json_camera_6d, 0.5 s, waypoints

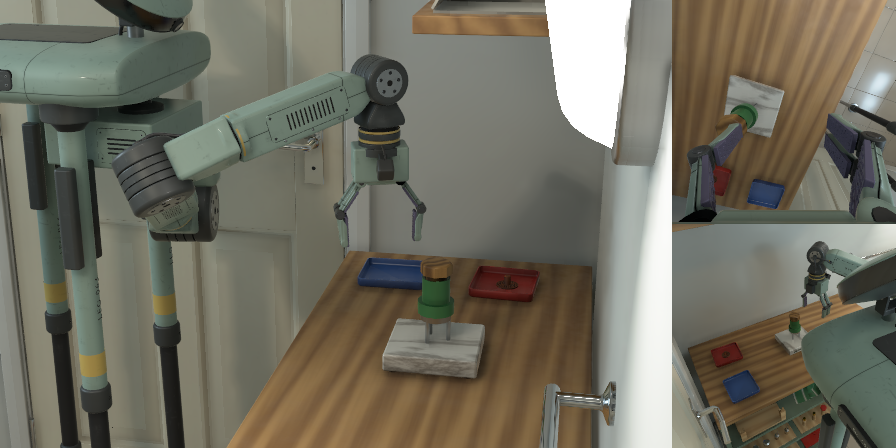R 69 19 1688, 2 95 31, -100 4 -7, 100. Base. Camera 776, -1 -95 -32
{"arm": {"position": [0.069, 0.019, 1.688], "rotation": [0.076, 0.309, -0.948, -0.997, 0.044, -0.066], "gripper": 0.100}, "base": [0.000, 0.000, 0.000]}

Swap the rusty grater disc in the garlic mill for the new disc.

{"arm": {"position": [0.021, 0.023, 1.671], "rotation": [0.087, 0.308, -0.947, -0.996, 0.044, -0.077], "gripper": 0.100}, "base": [0.000, 0.000, 0.000]}
